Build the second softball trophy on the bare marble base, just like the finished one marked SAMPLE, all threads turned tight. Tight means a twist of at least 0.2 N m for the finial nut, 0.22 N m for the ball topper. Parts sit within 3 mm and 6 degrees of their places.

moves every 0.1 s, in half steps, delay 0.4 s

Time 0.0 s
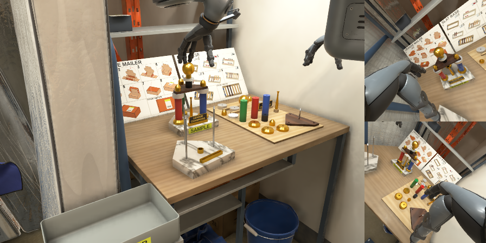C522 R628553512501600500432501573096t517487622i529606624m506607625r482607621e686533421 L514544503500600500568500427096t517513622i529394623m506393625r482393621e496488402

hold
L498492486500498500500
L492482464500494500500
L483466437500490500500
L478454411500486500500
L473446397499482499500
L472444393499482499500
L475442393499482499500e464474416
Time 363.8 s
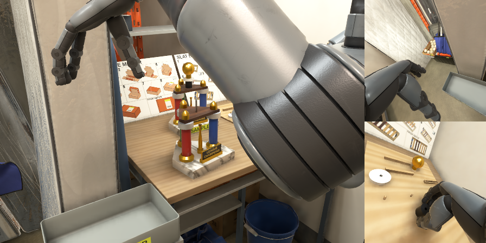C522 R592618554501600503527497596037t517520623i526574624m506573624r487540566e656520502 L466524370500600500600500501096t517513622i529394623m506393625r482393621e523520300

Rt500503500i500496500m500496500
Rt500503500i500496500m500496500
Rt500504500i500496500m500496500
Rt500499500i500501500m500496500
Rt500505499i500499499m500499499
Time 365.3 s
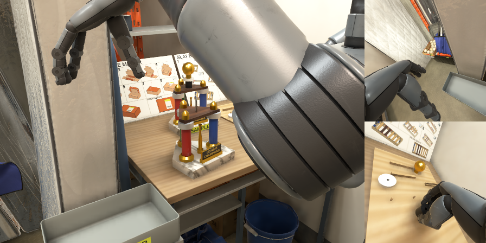C522 R586612550501600503524497597022t517527623i525565624m506565624r487540562e655518502 L466524370500600500600500501096t517513622i529394623m506393625r482393621e523520300

R407440428500484500500e436472507
R410440426500484500500i499493498m500493497r500501499e435468503
R414442422500484500500t501515496i499492498e434470499
R420442419499484501500t502516496m500492497r500501499e435470495
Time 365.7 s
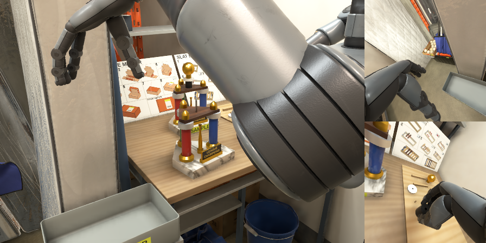C522 R565599537501600503513497599021t517527623i525565624m506564624r487541559e644514505 L466524370500600500600500501096t517513622i529394623m506393625r482393621e523520300

R424440415499484501500t502514496m500493497r500501499e435468489
R426440411500484500500i499493498e431468485
R431442408500484500500e431470479
R433442404500484500500t501515496i499492498e433470475
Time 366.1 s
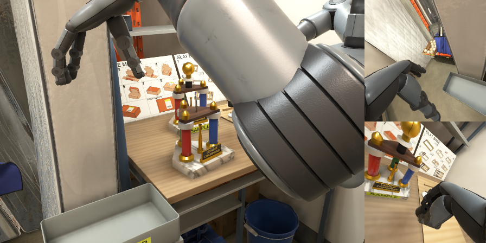C522 R545586520500600503501497600021t517527623i525565624m506564624r487542557e630508506 L466524370500600500600500501096t517513622i529394623m506393625r482393621e523520300

R434442405500484500500t501517495m500492497e432470470
R437444408499486499500e433472466
R448454426497488500500e447478470
R463466445499490501500i499491497
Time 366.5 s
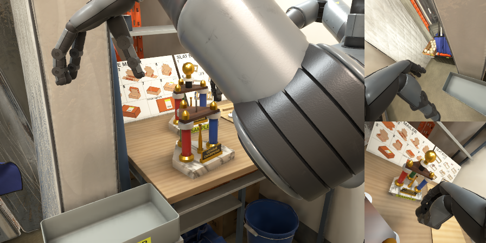C522 R528573501499600503489497599021t517527623i525565624m506564624r486543556e615501502 L466524370500600500600500501096t517513622i529394623m506393625r482393621e523520300

R480480469t502515496i499492498m500493497
Rt501511497i500494498m500495498
hold
hold
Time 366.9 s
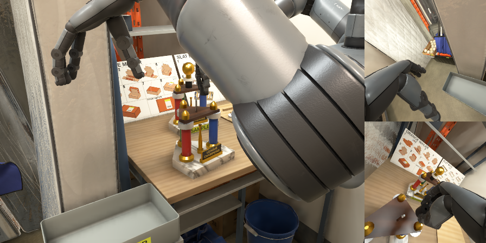C522 R515561482500600503478497598021t517527623i525565625m506564624r486543556e601495496 L466524370500600500600500501096t517513622i529394623m506393625r482393621e523520300

hold
hold
R488504487
R478510476
